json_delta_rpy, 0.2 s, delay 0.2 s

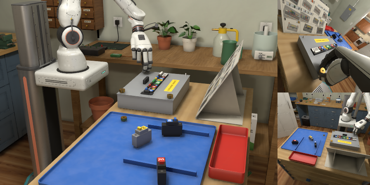R 414 159 97, -1 0 -100, 53 -85 0, 18, tips 21 46 176, 33 84 177, 9 86 177, -14 59 80, -31 59 73. Base. Camera 953 -1416 599, -32 88 -36, 94 34 -2

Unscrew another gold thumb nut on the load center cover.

{"arm": {"position": {"x": 0.9, "y": -0.1, "z": 0.5}, "rotation": {"roll": 0.1, "pitch": -0.3, "yaw": -18.0}, "grip": 0.16, "thumb": {"thumb_x": 0.0, "thumb_y": -2.9, "thumb_z": 0.6}, "index": {"index_x": 0.0, "index_y": 2.1, "index_z": 0.1}, "middle": {"middle_x": 0.4, "middle_y": 2.7, "middle_z": 0.3}}}
